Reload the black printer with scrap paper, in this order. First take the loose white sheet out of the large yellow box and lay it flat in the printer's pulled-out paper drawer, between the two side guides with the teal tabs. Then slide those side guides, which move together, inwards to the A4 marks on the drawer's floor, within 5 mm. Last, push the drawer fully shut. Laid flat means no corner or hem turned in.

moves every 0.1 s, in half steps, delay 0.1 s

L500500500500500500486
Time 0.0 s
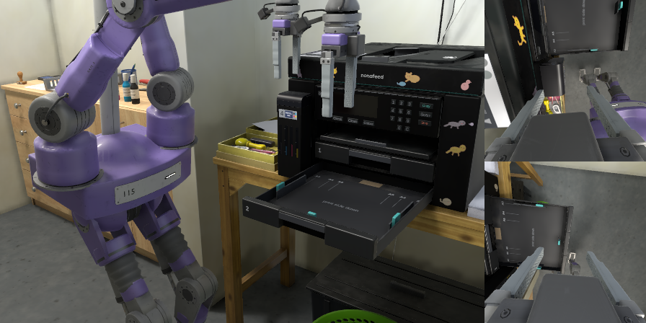C520 R541552465500600500439500421080e442498494 L524550561500600500439500421080e423476582

R491500491 L487496505504502504500
R478500478 L469488513507504509460
R464500462 L455482524511504513500
R449500451 L448478537516506520483
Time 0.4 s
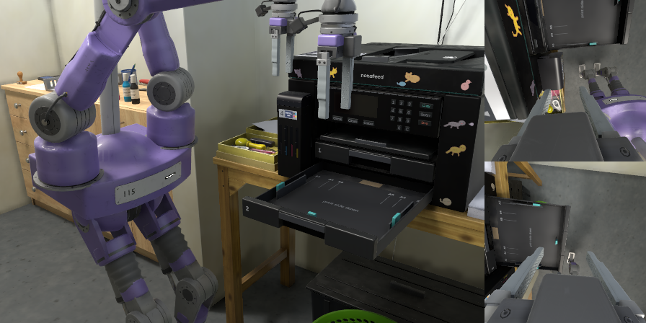C520 R537552461500600500439500421080e438495493 L518547564494600505437500422040e421476582

R440500442 L462480558516508518500
R436500437 L489486583509508509500
R434500435 L514494598506506503500
R434498435 L532502600504506500497
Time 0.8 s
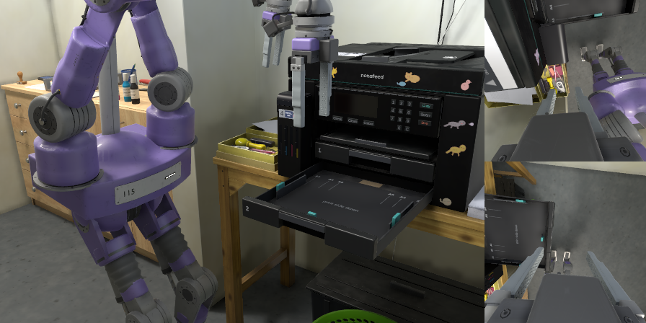C520 R525552449500600500439500421080e431490492 L514544578486598513433500426035e419476580

R436498433 L540508601504506500500
R436500433 L540512603504506498500
R434502433 L532516604505506494500
R432500435 L521522605507508491500
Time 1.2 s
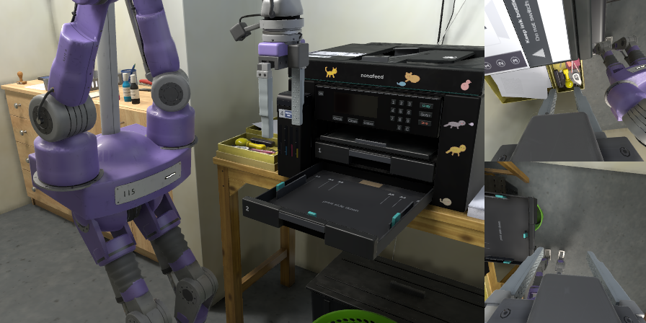C520 R508552432500600500439500421080e421485489 L523547603488598516430503429032e428475572

R434500435 L510530604507508487500
R434500435 L500538600506508482500
R434500433 L492542600506508479500
R434500433 L486544597506508479500
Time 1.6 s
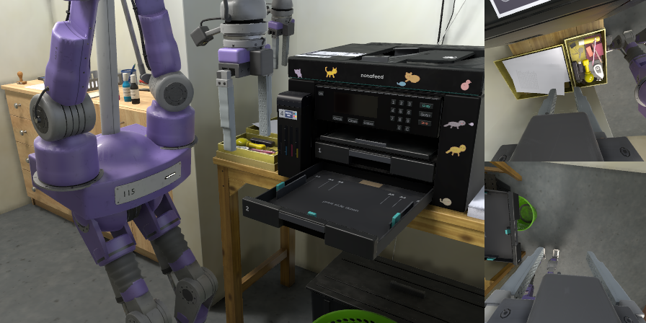C520 R495552419500600500439500421080e417484488 L523553623499598519427512433032e430476569

R434500433 L481550591506508479500
R434498435 L473556586506508479500
R434500435 L466564573509508475500
R434500435 L460570560511508471500
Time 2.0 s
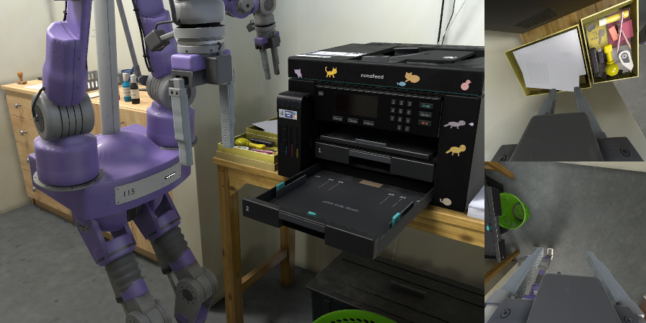C520 R479552402500600500439500421080e413484483 L517567644519595523426529439032e433477563

R438500437 L457570544513506473500
R445500444 L459564528515504475500
R458500458 L466552517512504481500
R471500469 L473536507507502487500
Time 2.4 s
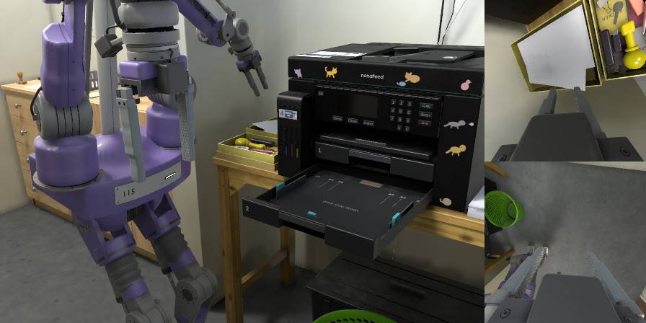C520 R466552390500600500439500421080e411486479 L508581651538588530431548446032e436477560

R484500482 L486520503505500492500
L496508502
hold
hold
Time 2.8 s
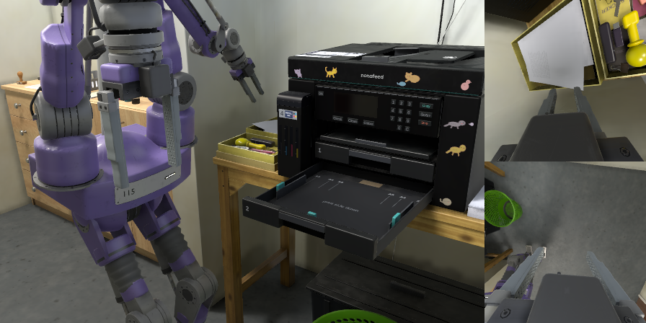C520 R464552388500600500439500421080e411486478 L506584652541585532433552447032e437477560

R500500500 L500500500
R498508500 L498506500e500506500
R498524502e498526500 L496520502e496522502
R498540504e498546500 L498536504e492540501
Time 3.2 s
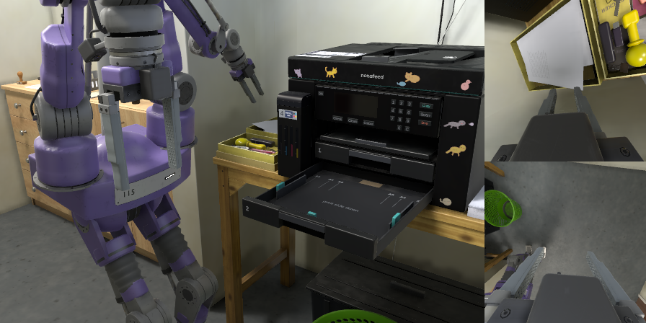C520 R464555388500600500439500421080e411488478 L506586652540586532433552447032e437479561

R498546502e498556498 L498546502e494548503
R500544500e500554496 L500548500e495544508
R502542496e500550496 L504546496e497542506
R504538496e500548496 L504538496e494542501
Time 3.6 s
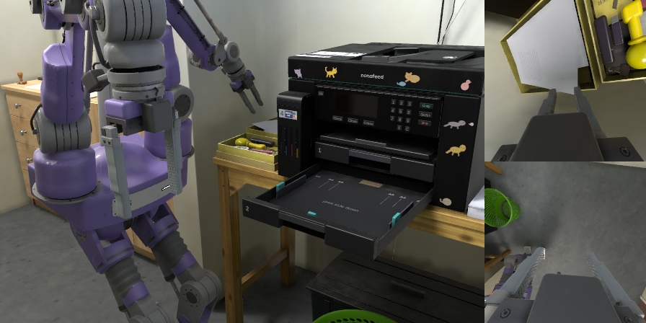C520 R464564388500600500439500421080e411497478 L505595652541586532433552447032e436486562

R502524498e500546496 L500526498e487544489
Re500526498 L500512498e491526491
R500500500
hold
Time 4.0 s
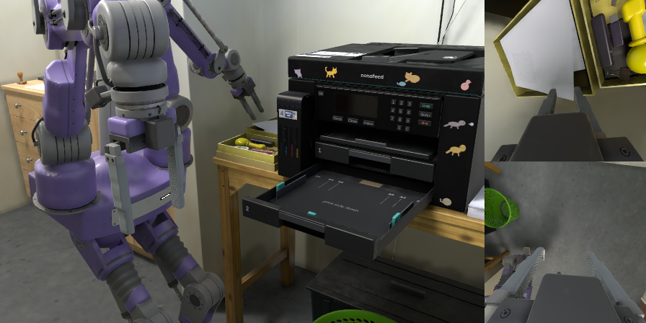C520 R464568388500600500439500421080e411506477 L506600652541586532433552447032e434495561

hold
hold
L500510500505500494500
L500522500507500491500
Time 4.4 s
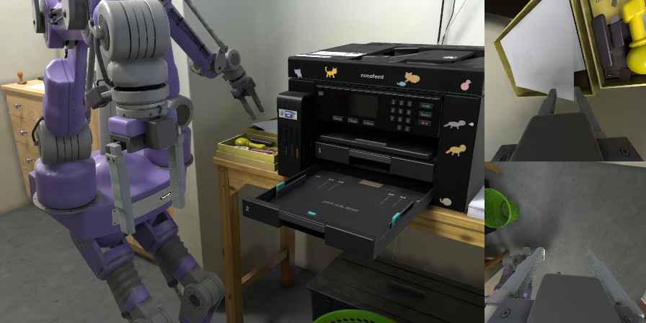C520 R464568388500600500439500421080e411506477 L506601652542584533434554448032e435494561

L502528500509500487500
L504530500512500485500
L504528502509500489500
L508524505505500494500
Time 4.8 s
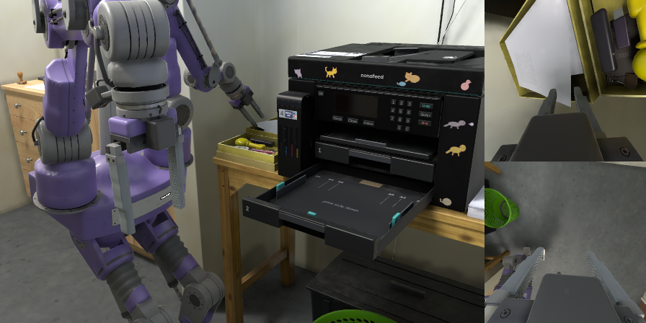C520 R464568388500600500439500421080e411506477 L506606652549578539439563452032e439493566

L511524507
L513524509
L513522511
L513518511
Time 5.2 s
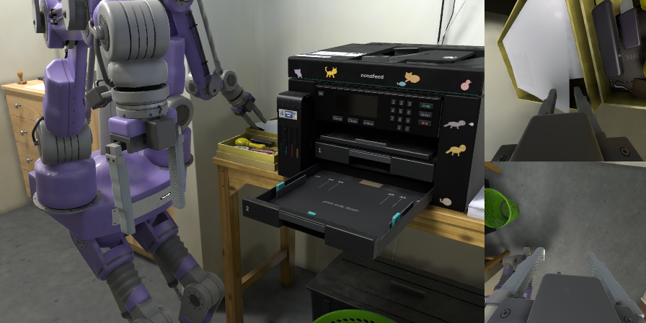C520 R464568388500600500439500421080e411506477 L509612654551577540440564453032e450492579

L513508511
L511496509500498500484
L508488505
L506482503500500500468
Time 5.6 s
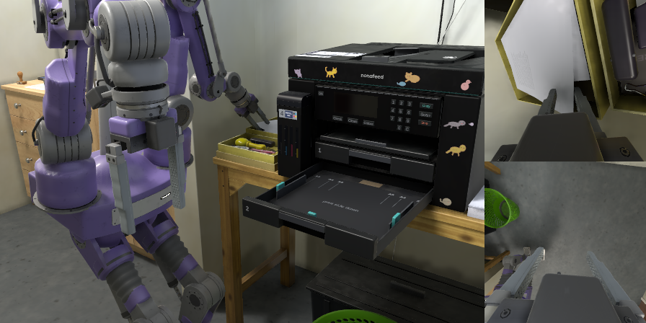C520 R464568388500600500439500421080e411506477 L512613656550577540440564452032e452492582

L504482502
L500482502
L498482500
L498482498
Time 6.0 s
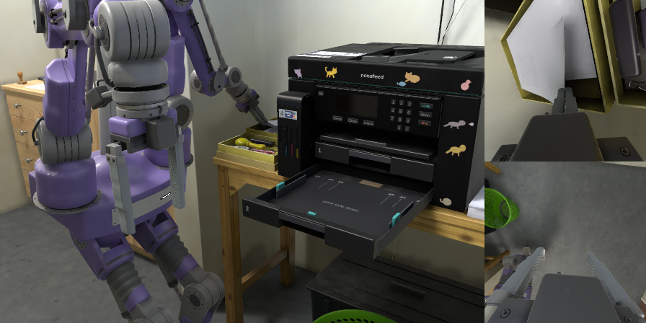C520 R464568388500600500439500421080e411506477 L512608656550577540440564452002e447492575

L498480498
L498478500
L502472502498500504500
L504464502493500509500
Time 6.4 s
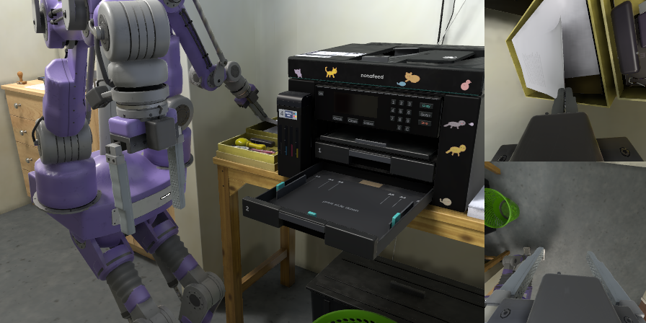C520 R464568388500600500439500421080e411506477 L512603656549578539439563452002e441493569

L506450505489500513500
L506434505486500517500
L506422505484500520500
L502414502482500522500
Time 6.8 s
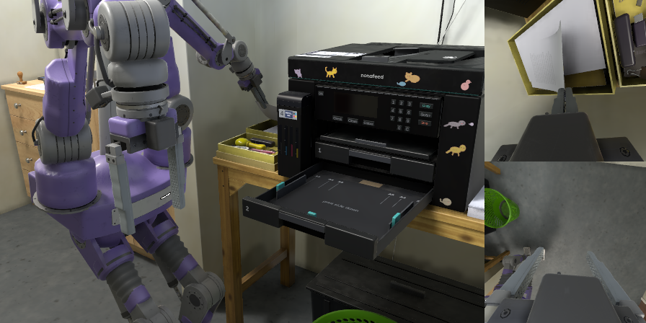C520 R464568388500600500439500421080e411506477 L513591657540586532433551446002e436494563

L498410500484500520500
L494408495486500519500
L491408493486500517500
L489410491486500515500
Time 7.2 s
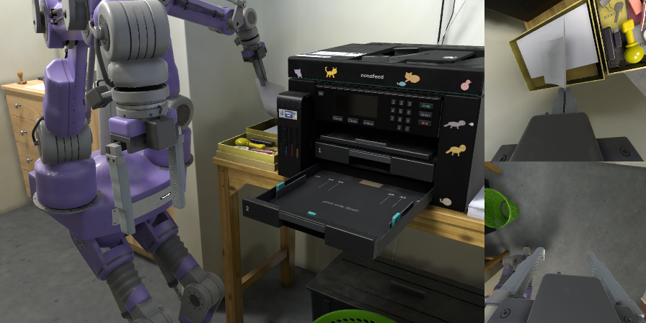C520 R464568388500600500439500421080e411506477 L512568656525595520426532441002e435494561

L487412489488502515500
L487414489488502515500
L487424491489500513500
L489438493491500511500
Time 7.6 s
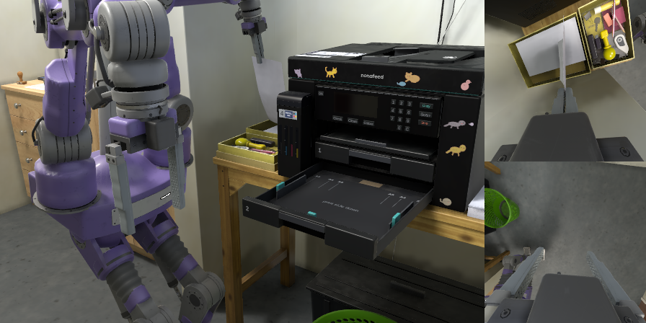C520 R464568388500600500439500421080e411506477 L509551654516598512423520439002e437494562

L492454495493500509500
L496468498495500506500
L498484500
hold
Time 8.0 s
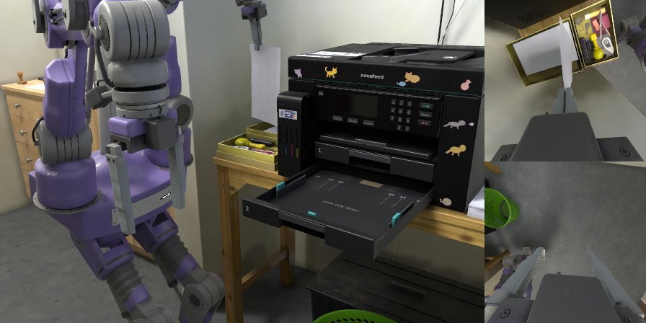C520 R464568388500600500439500421080e411506477 L507541653510599507422513438002e439493565

L500502500
hold
L500500500500500502500
hold
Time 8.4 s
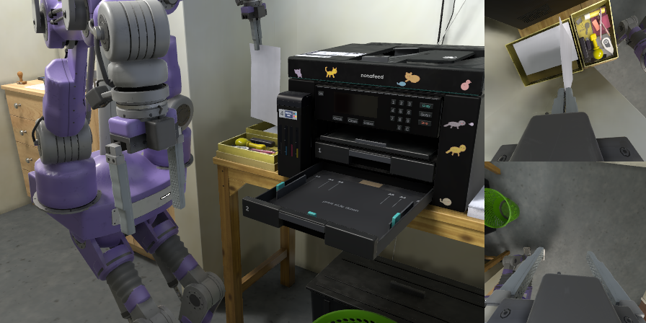C520 R464568388500600500439500421080e411506477 L507541653510599508422512438002e440493566

hold
hold
hold
hold
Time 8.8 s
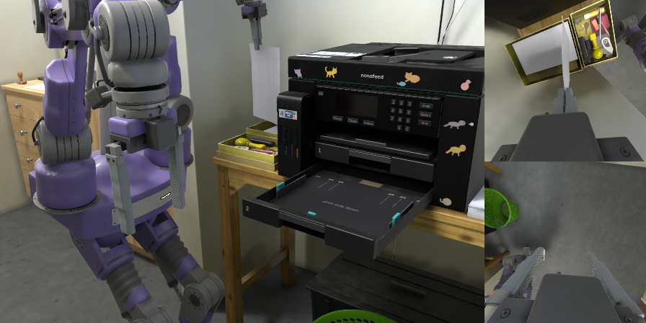C520 R464568388500600500439500421080e411506477 L507541653509599507422512438002e440493566

hold
hold
hold
hold
L500500484498504504500
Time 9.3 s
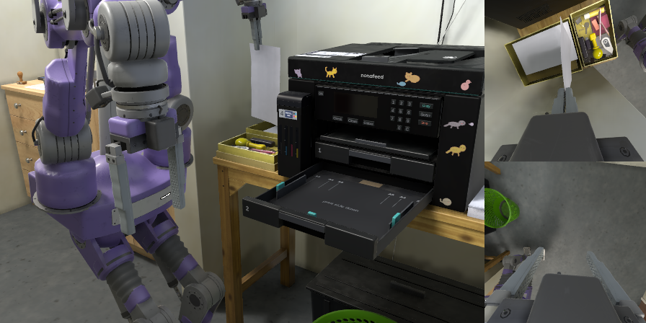C520 R464568388500600500439500421080e411506477 L507541653509599508422512438002e440493566

L498500464495510510500
L496500445492514515500
L495500431488518519500
L494500423488520523500
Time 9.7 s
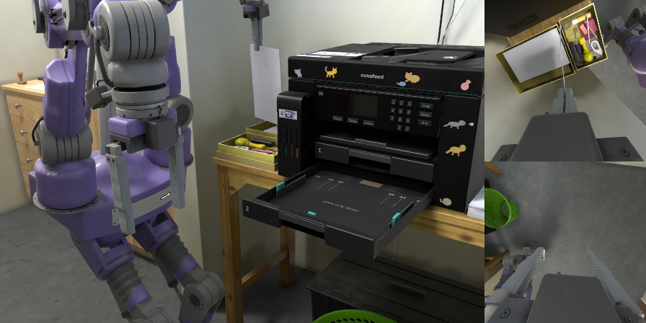C520 R464568388500600500439500421080e411506477 L506541641499600502415500447002e437493565

L494500417487522525500
L494498417485524525500
L494498417486522523500
L494498417486522523500
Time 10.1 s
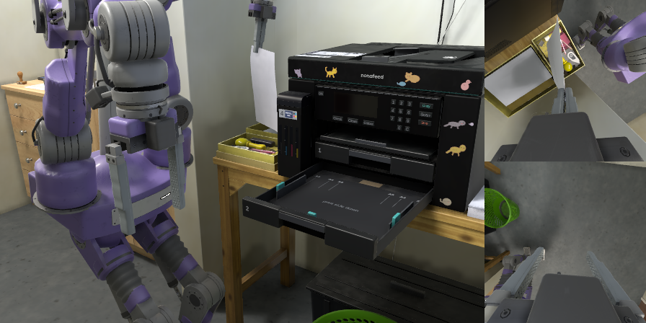C520 R464568388500600500439500421080e411506477 L505541623481598494409480463002e434493566

L493498415488522523500
L493498409490518519500
L494500401492512515500
L492500397495510514500
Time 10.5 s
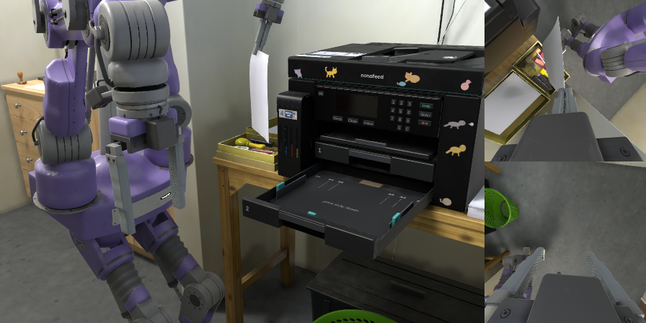C520 R464568388500600500439500421080e411506477 L504541605466594492409465476002e431493569

L493500395497508512500
L499500395495508512500
L504502398495506508500
L513504409503496494500
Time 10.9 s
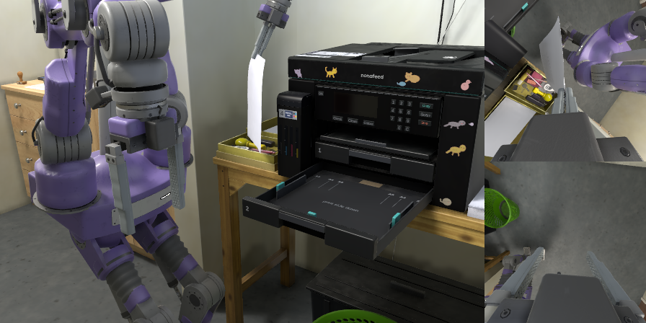C520 R464568388500600500439500421080e411506477 L503541582457590493411457484002e427492573

L520506420508486479500
L526506426509482471500
L532506427509482469500
L536506427509482469500
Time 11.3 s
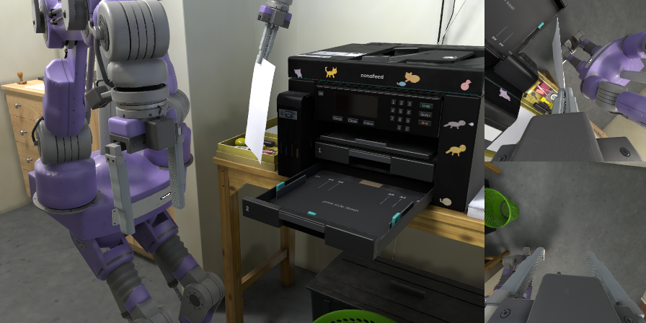C520 R464568388500600500439500421080e411506477 L507542565472596496408472473002e424492579

L535506429509482469500
L535506431509482469500
L535506431509482469500
L539506434511482469500
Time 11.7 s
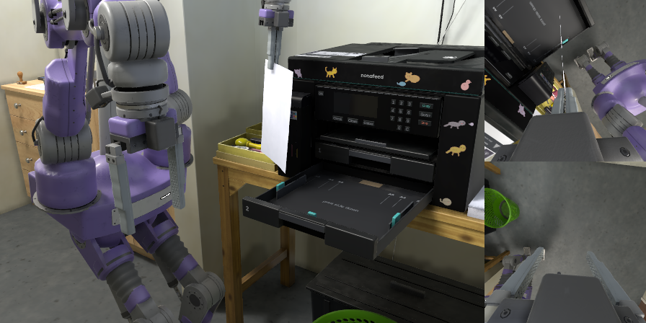C520 R464568388500600500439500421080e411506477 L516543547498600503409499458002e424492588

L541508438511482471500
L544508442509482471500
L547510451511482471500
L552514459515484473500
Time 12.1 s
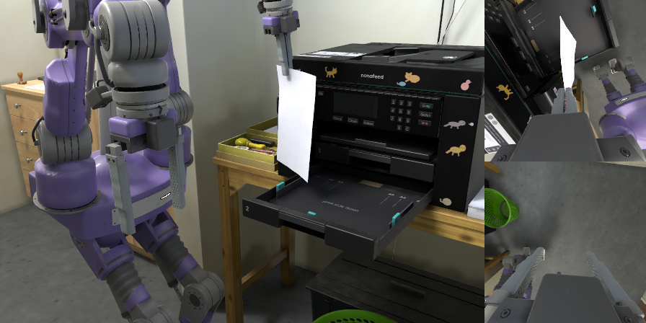C520 R464568388500600500439500421080e411506477 L525545534519597514418523447002e432491589

L556516465517484476500
L561518472519482476500
L565520478521482476500
L566522485521482476500
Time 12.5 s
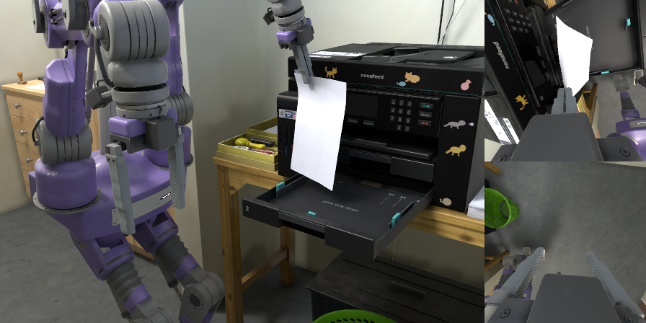C520 R464568388500600500439500421080e411506477 L539549528533589530432545442002e444491581

L567522489520484478500
L563520490518486480500
L555518492516486482500
L539514496511490487500
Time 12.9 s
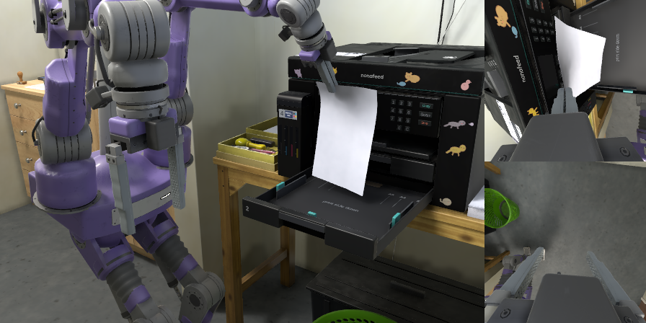C520 R464568388500600500439500421080e411506477 L553554525542578547447563443002e454494570

L524510498507494491500
L512504499
L504500498
hold
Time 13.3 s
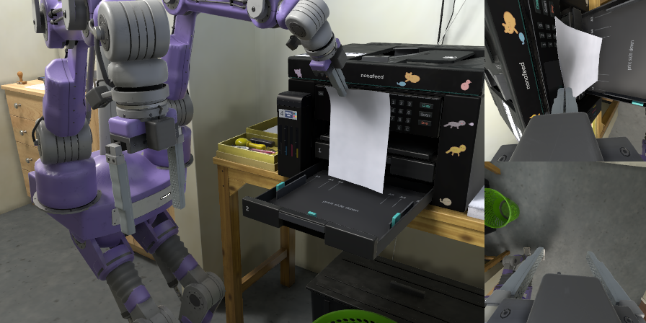C520 R464568388500600500439500421080e411506477 L556555525544575550451566443002e457495568

hold
hold
hold
hold
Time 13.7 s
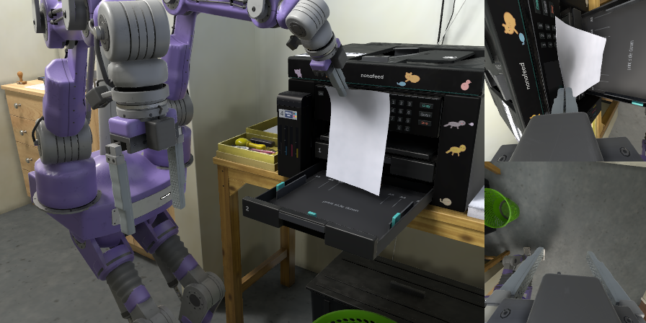C520 R464568388500600500439500421080e411506477 L556555525543575550451566443002e457495568

hold
hold
hold
hold
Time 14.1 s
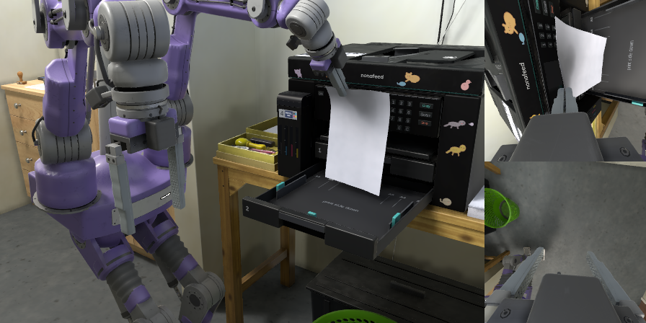C520 R464568388500600500439500421080e411506477 L556555525543575550451566443002e457495568

hold
hold
L500502500
L495518491
L490534481502498500500
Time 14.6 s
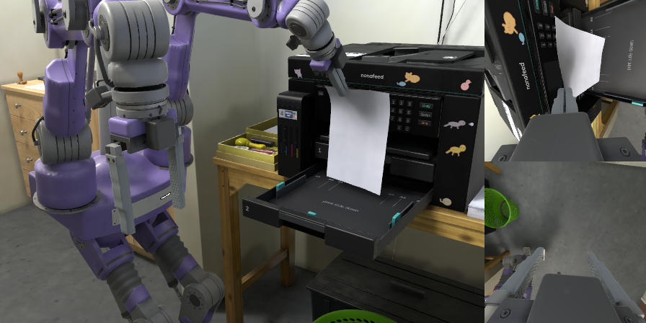C520 R464568388500600500439500421080e411506477 L556555525543575550451566443002e457495568

L477540468
L464538454498500502500
L457536447
L453538445498500502500
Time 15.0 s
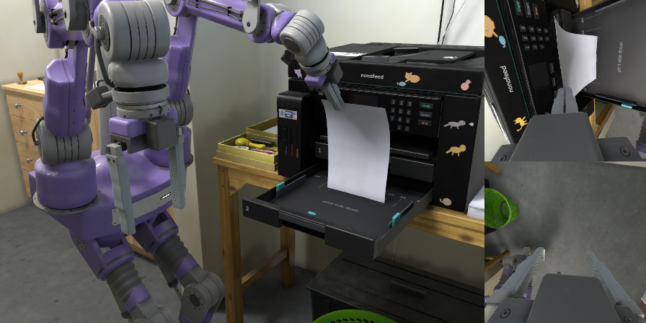C520 R464568388500600500439500421080e411506477 L551563518543575551451566443002e458496565

L455546445498500502500
L457554447
L461562452500500502500
L466568458
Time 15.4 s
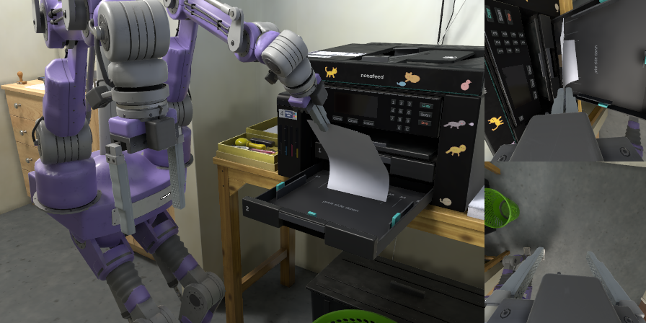C520 R464568388500600500439500421080e411506477 L541573506543576550451565442002e460499559

L471576467
L477580471
L482580476
L486580482
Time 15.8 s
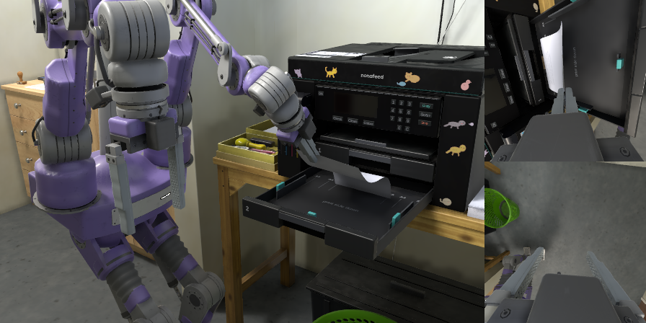C520 R464568388500600500439500421080e411506477 L534592497542576550450565443002e463504548

L489580487
L493576491
L496564496
L498554500
